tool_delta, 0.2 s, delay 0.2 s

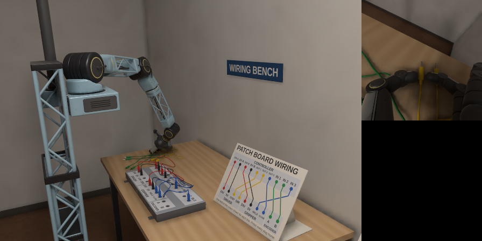R -215 756 2179, -47 68 56, 67 -14 73, 16, tips 0 -20 157, 30 122 159, 0 19 160, -30 124 157. Base. Camera 765, -1 24 97, 100 5 0

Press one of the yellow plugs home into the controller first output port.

R500501499500500500501t500500501i500503497m500500500r500500500 B500500500
